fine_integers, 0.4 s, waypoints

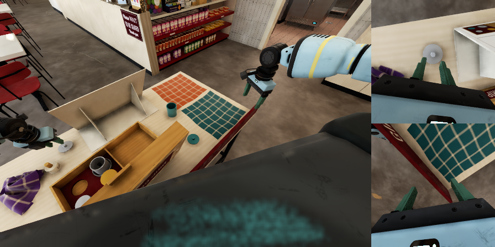R 484 -468 185, 0 1 -100, 100 1 0, 85. L 588 458 75, 31 3 -95, 9 -100 -1, 34. Base. Head -17 52. Camera 107 -22 620, 59 -18 -78, -30 -96 0
48384,-46781,18455,-22103,-22216,-123,8493,58799,45778,7469,-30782,-1389,-4926,3372,0,0,0,-3006,8999

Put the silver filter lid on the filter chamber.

48362,-46778,18456,-22103,-22213,-128,8493,60712,46037,2412,-30766,-1426,-4948,3372,1,0,-4,-3024,8992
